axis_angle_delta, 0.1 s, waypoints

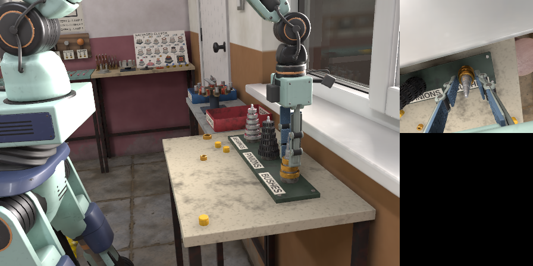R 580 -3 880, 0 0 -100, 16 -99 0, 41. Base. Camera 386 -831 1206, -1 95 -30, 100 -1 -6

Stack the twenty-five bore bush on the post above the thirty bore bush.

position: 0.0 0.0 0.1; rotation: 0.29 0.26 -0.92 0.5; gripper: 4.5
base: 0.0 0.0 0.0
